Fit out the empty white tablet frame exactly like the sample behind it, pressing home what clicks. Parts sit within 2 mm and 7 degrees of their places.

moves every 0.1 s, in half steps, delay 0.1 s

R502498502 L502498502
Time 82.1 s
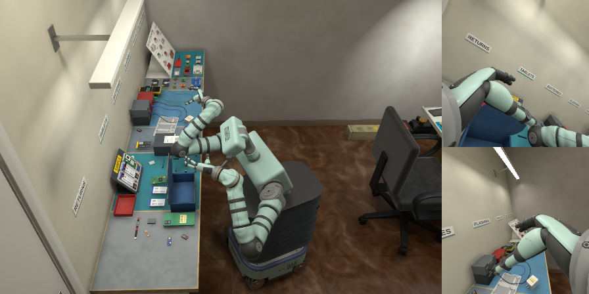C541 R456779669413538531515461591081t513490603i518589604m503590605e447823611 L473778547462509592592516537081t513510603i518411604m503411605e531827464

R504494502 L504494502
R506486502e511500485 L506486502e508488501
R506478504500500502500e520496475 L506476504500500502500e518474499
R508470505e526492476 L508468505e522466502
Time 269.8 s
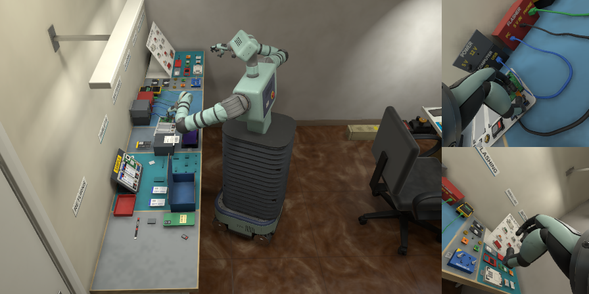C541 R489795818450583526418445516019t514517591i514561592m506537562e600794809 L422860725500600500599500487005t515474593i515448593m506464562e449813646

L501478494t501502500i499497501
L502474492t499500497i500500498e491484496
L502476490t498499496i501501496e491484494
L502484492e497492495
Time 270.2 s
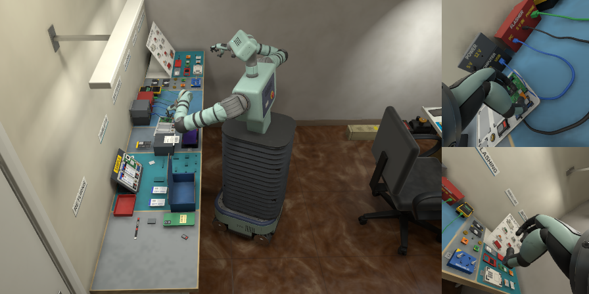C541 R489795818450583526418445516019t514517591i514561592m506537562e600794808 L422857724500600500599500487009t516476593i514445595m506464562e448811645

L499490494i500501498e500498498
hold
hold
hold
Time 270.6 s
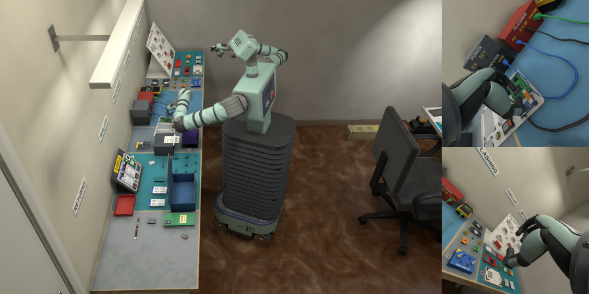C541 R489795818450583526418445516019t514517591i514561592m506537562e600794808 L422855723500600500599500487007t515475590i515446592m506464562e447810644

hold
L506478489504502499500t500503500i500497500
L513460476509504496500t499505500i499495500
L523454452516506493500
L532456427522508493500
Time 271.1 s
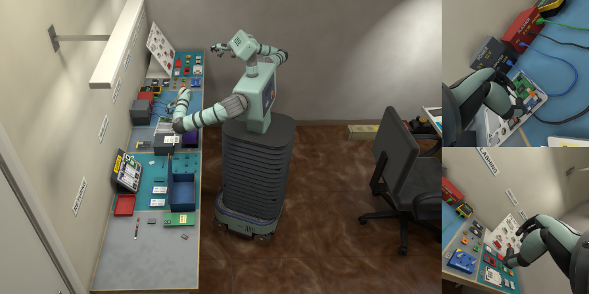C541 R489795818450583526418445516019t514517591i514561592m506537562e600794808 L425848718502600507599499484013t514479590i514442592m506464562e446809636

L538462412524508491500i500499500
L540468402524508491500
L539476398523504491500
L537480397519500490500
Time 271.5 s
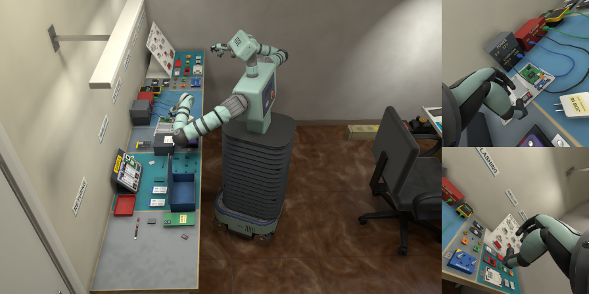C541 R489795818450583526418445516019t514517591i514561592m506537562e600794808 L433842701508597523598497478014t514480590i514441592m506464562e449808615

L535484397517498489500
L533488395515494489500e563438379
L534488393513492488500
L532490399513492488500
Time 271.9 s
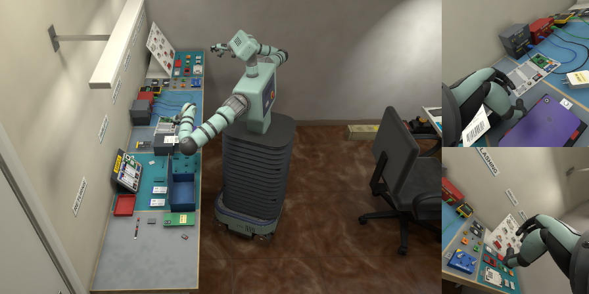C541 R489795818450583526418445516019t514517591i514561592m506537562e600794808 L441838676515592537598492481014t514480590i514441592m506464562e465793581

L526492418508494492500e577442427
L521494439506498493500e589534450
L514496444504496493500e606604464
L508498434503492495500e592540465
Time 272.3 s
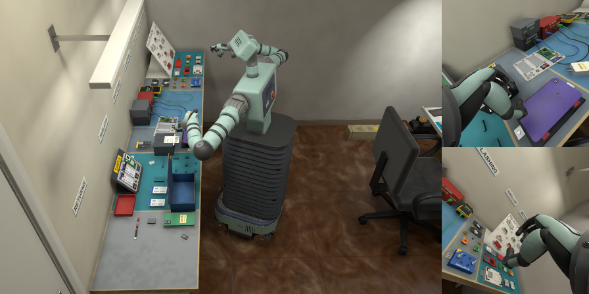C541 R489795818450583526418445516019t514517591i514561592m506537562e600794808 L446837661519589542598487484014t514480590i514441592m506464562e485797568

L510498435503492497500e547396461
L517496449501494496500e520358472
Re500498500 L518496455501496494500e539426482
L516496444501494494500
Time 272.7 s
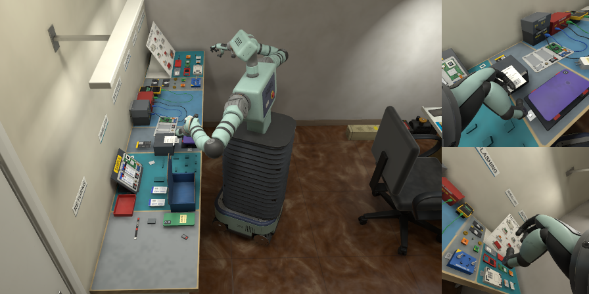C541 R489795817450583526418445516019t514517591i514561592m506537562e600793808 L448836650520587544598484488014t514480590i514441592m506464562e492779562

L519496420501490494500
L524496401502488492500
L524496391500486492500e625516488
L524496391498486491500e620542502
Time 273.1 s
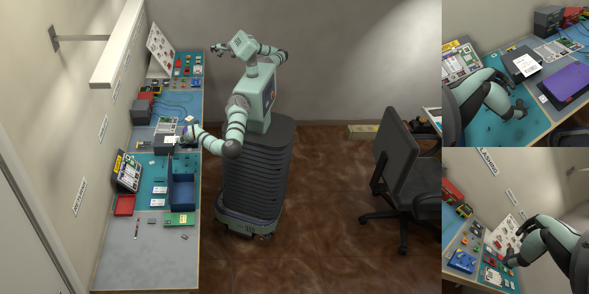C541 R489795817450583526418445516019t514517591i514561592m506537562e600793808 L453835629521585548598478497014t514480590i514441592m506464562e520779557

L523498394496486491500e608558513
L521500396496486491500e588560519
L519500394494486490500e570560525
L517502395494486490500e552548524
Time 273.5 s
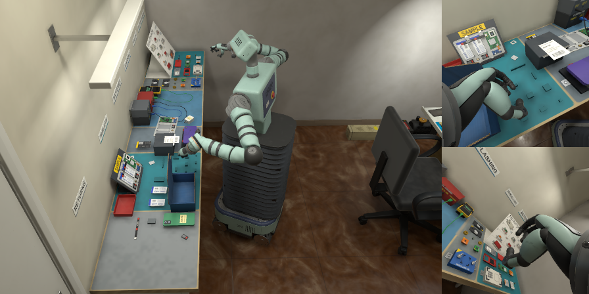C541 R489795817450583526418445516019t514517591i514561592m506537562e600793808 L457835605520586547596473508014t514480590i514441592m506464562e540791561

L517502395493484492500e536538522
L517504395492484492500e529526517
L514504397490484492500e516514510
L512504396487482493500e508520510
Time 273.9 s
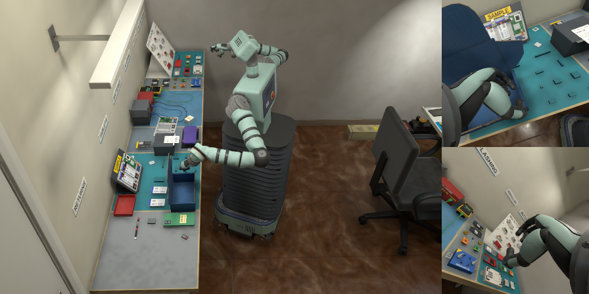C541 R489795817450583526418445516019t514517591i514561592m506537562e600793808 L460836581519587545592469522014t514480590i514441592m506464562e547797564

L510506396487480493500e505512505
L510506396487480495500
L508506395485480495500
L506508397482480496500e490504498
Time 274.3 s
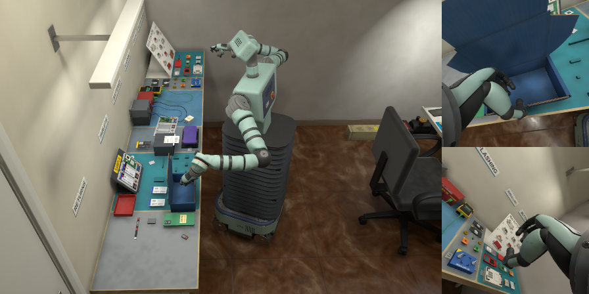C541 R489795817450583526418445516019t514517591i514561592m506537562e600793809 L463837558516591539587468538014t514480590i514441592m506464562e548797565

L504510397482478498500e486512499
L504512397482478498500e482508496
L502514396480476498500e477510495
L500516398478474499500e472516496
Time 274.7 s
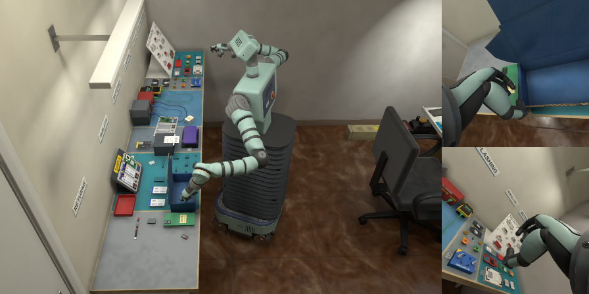C541 R489795817450583526418445516019t514517591i514561592m506537562e600793809 L463839534511595529578474556014t514480590i514441592m506464562e544798564

L497520401477474501500
L497526403477474501500
L494530407475472503500
L490534416474474505500
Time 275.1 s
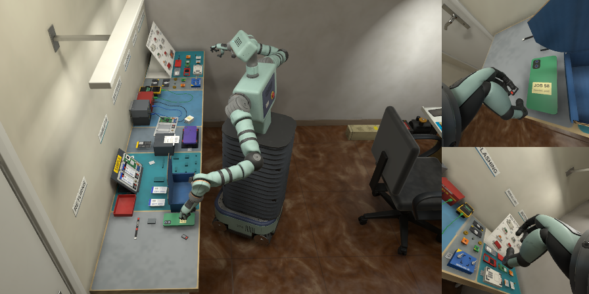C541 R489795817450583526418445516019t514517591i514561592m506537562e600793808 L462844511505599515565486575014t514480590i514441592m506464562e537802563

L487540436476478505500
L487540456481484504500
L491532477487490501500
L493524494494496501500
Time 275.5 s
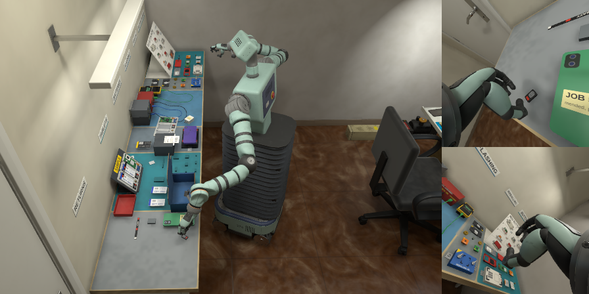C541 R489795817450583526418445516019t514517591i514561592m506537562e600793808 L460852500501600502555498583014t514480590i514441592m506464562e531807564

L494516501
L496508501498500502500
L500504500
hold
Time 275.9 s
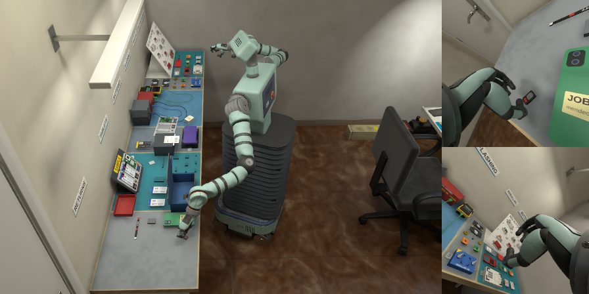C541 R489795817450583526418445516019t514517591i514561592m506537562e600793808 L459854499500600500555500583014t514480590i514441592m506464562e530808564

L500500502
hold
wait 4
L502496502
hold
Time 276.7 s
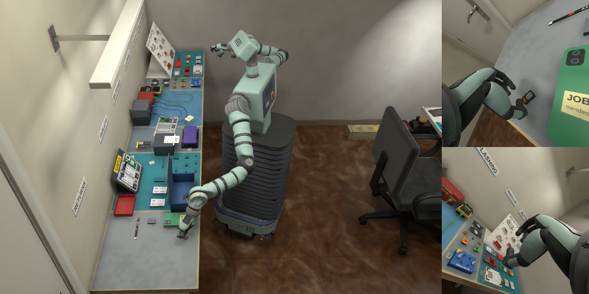C541 R489795817450583526418445516019t514517591i514561592m506537562e600793808 L459855499500600500555500583014t514480590i514441592m506464562e530809565

hold
L498508502500498500500
L496520501
L496522499500498500500
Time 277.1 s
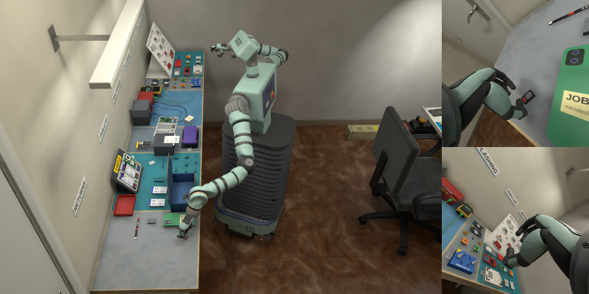C541 R489795817450583526418445516019t514517591i514561592m506537562e600793808 L459856500500600500554500584014t514480590i514441592m506464562e529810565

L498520500
L500516502
L500512502
L500508500
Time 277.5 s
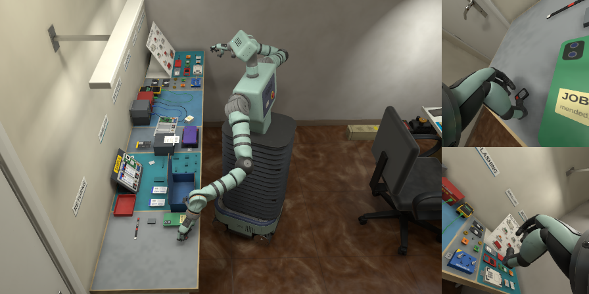C541 R489795817450583526418445516019t514517591i514561592m506537562e600793808 L458861500500600500554500584014t514480590i514441592m506464562e528811566

L502504500
hold
hold
hold
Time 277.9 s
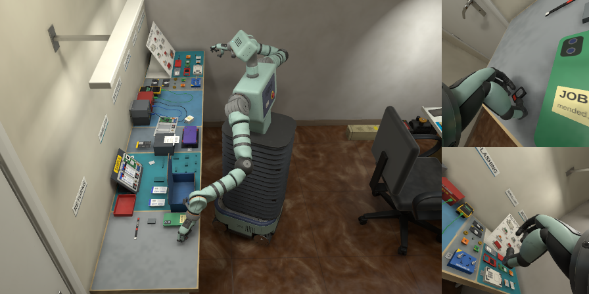C541 R489795817450583526418445516019t514517591i514561592m506537562e600793808 L459862500500600500554500584014t514480590i514441592m506464562e528812566

Lt501495500i501505500
hold
Li501505500
Li500505500
Lt500499500i500505500
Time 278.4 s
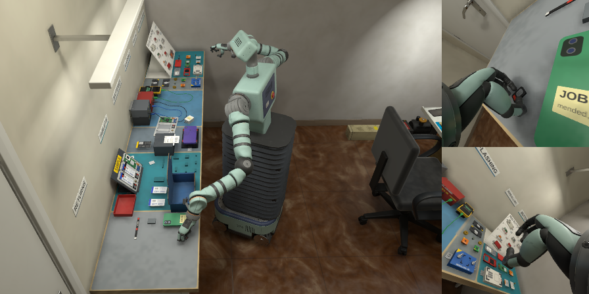C541 R489795817450583526418445516019t514517591i514561592m506537562e600793808 L459862500500600500554500584007t515475590i515447592m506464562e528812566

Lt500498500i500505500
Lt500501499i501501499
Lt500498498i501503497m500500498
L500494500t500497498i501503497m500500497
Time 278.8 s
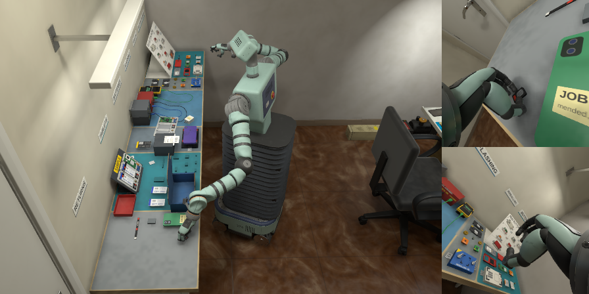C541 R489795817450583526418445516019t514517591i514561592m506537562e600793808 L459862500500600500554500584007t514476590i515449591m506464562e528812566

L500488500t500495498i500504498
L500484502m500500497
L500480502m500500497
L500478500i501505498
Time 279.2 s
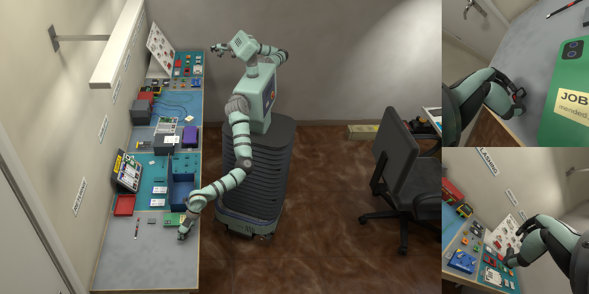C541 R489795817450583526418445516019t514517591i514561592m506537562e600793808 L458860500500600500554500584006t515475590i515449591m506464559e528811566

L502478500m500500497
L502478500
L500476500
L500480502m500500498
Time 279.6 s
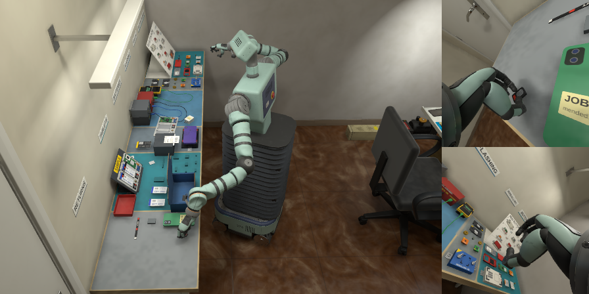C541 R489795817450583526418445516019t514517591i514561592m506537562e600793808 L458855500500600500554500584006t514475590i515449592m506464555e529809565

hold
L502496500
Lt501496498m500499499
hold
L501488504
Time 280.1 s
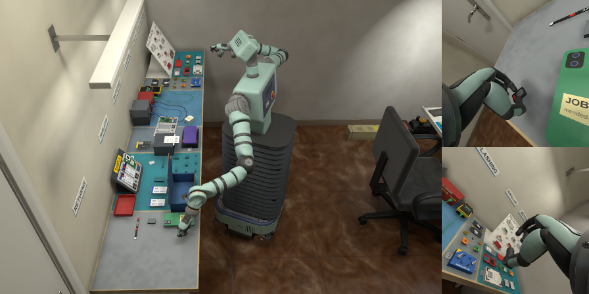C541 R489795817450583526418445516019t514517591i514561592m506537562e600793808 L458854500500600500554500584006t515475590i515449592m506463554e529809564

L501468513
L503456523500502500500
L505456534500506500500
L505462542500514500500
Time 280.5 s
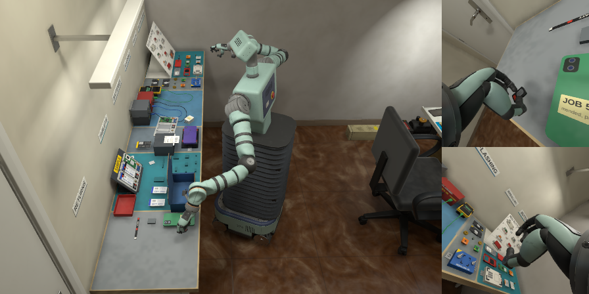C541 R489795817450583526418445516019t514517591i514561592m506537562e600793808 L459848503500600500555500584007t515475590i515449592m506463553e534806564

L504466548500522498500
L505466554500530498500e534492505
L505468562500534498500
L504470566502536500500
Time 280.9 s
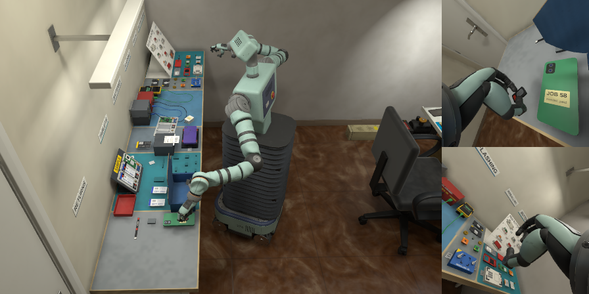C541 R489795817450583526418445516019t514517591i514561592m506537562e600793808 L460841514501600499569500572007t515475590i515449592m506463553e542804565

L504472568502538498500
L502474568502538498500
L501476570502538498500
L501478570502538500500
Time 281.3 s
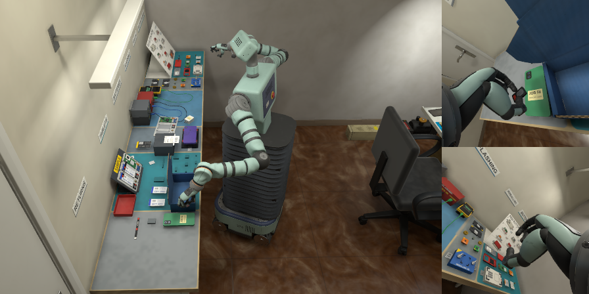C541 R489795817450583526418445516019t514517591i514561592m506537562e600793808 L460835529502600499586499550007t515475590i515449592m506463553e549801566

L500480567502538500500
L498480567502538498500e512494503
L497482569502538498500e508496502
L497482571502538498500e501510504
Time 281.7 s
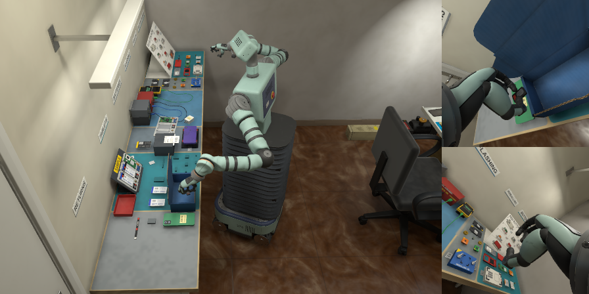C541 R489795817450583526418445516019t514517591i514561592m506537562e600793808 L461832543502600499596498527007t515475590i515449592m506463553e551800567

L497482569502538498500e495520505
L495484569502538498500e492510500
L493486568502538498500e493502496
L493486568502540500500
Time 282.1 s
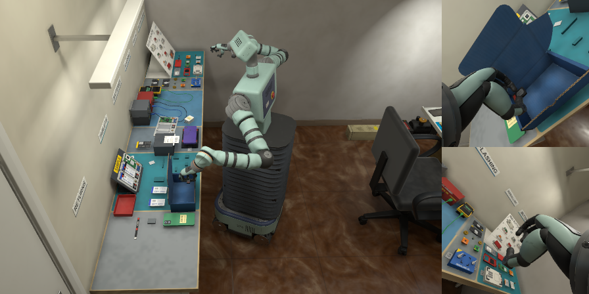C541 R489795817450583526418445516019t514517591i514561592m506537562e600793808 L460828560503600498600497495007t515475590i515449592m506463553e551802568

L493488568502540500500
L493486568502538498500
L494486566502536498500
L492488566502538498500
